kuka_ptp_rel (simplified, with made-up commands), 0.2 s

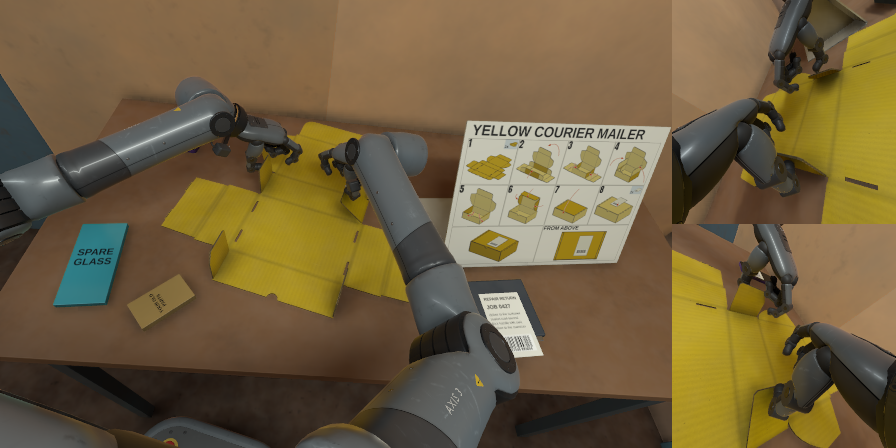R joints 43 38 -41 77 70 -50 -21, 690 -134 55, 7 9 -99, 64 76 11, 29, tips 17 16 108, 27 78 109, 6 44 75, -13 40 67. L joints 43 20 -36 72 51 -54 -15, 689 17 53, 7 -9 -99, -64 76 -12, 29, tips 17 -15 108, 27 -78 109, 6 -44 75, -13 -40 66. Torso joints 645. Base. Camera 128 -215 654, 60 8 -80, 27 -96 11

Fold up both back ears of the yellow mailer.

R: PTP_REL {A1 -3.69, A2 -1.29, A3 -0.78, A4 3.02, A5 -11.43, A6 5.24, A7 13.03}
R: GRIP(28.5)
L: PTP_REL {A1 -3.57, A2 -2.39, A3 -0.84, A4 1.47, A5 -12.02, A6 4.27, A7 11.94}
L: GRIP(29.1)
